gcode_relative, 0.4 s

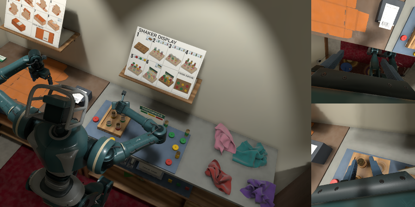R 534 -58 132, 62 34 -71, 48 -88 0, 36. L 332 362 302, 0 0 -100, 0 -100 0, 110. Base. Camera -507 -572 1566, 62 16 -77, 39 -91 12

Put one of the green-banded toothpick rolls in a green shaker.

T1 G91 G1 X-24.0 Y-78.1 Z-0.2 A0.0 B-0.1 C1.4 S36.0
